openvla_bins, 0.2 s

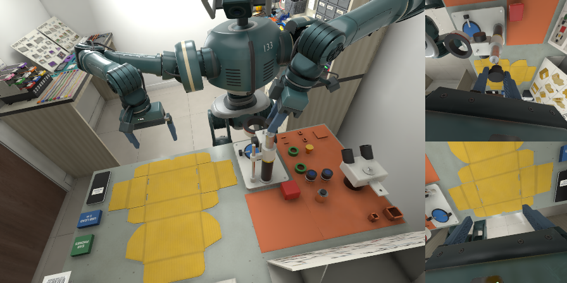R -178 -4 618, 14 67 73, -98 21 0, 110. L 158 -50 523, -20 63 75, -16 73 -66, 32. Base. Camera 667, -14 -67 -73

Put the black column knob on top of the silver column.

128 128 128 128 128 128 255 129 127 135 127 122 123 0 128 128 128
